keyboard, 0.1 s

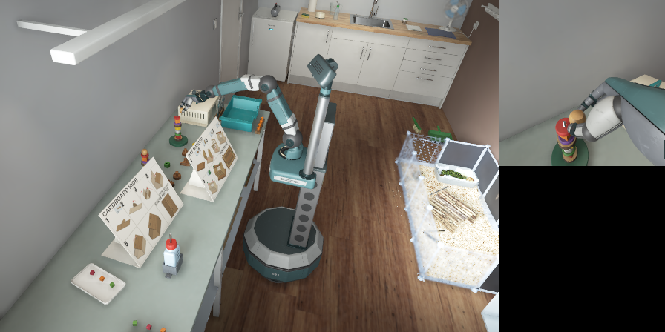R -331 1063 1943, -57 76 -30, -46 1 89, 13, tips 15 26 124, 15 66 125, 6 44 63. Base. Camera 2074, 5 60 80, 100 -8 0

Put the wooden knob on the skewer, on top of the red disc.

> a7 f1 s3 q1 x13
